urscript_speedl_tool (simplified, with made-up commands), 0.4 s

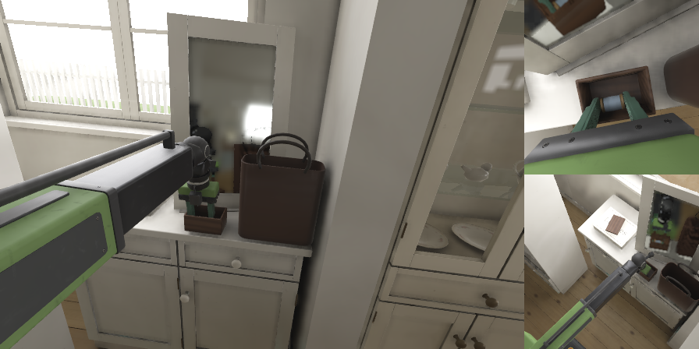R -161 442 684, 1 98 19, 100 0 -7, 50. Camera 471, 3 36 93, 100 -8 0

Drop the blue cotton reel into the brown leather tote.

speedl(in_tool([0.000, 0.000, 0.001, 0.00, 0.00, 0.00]), a=5)
rq_move(233)
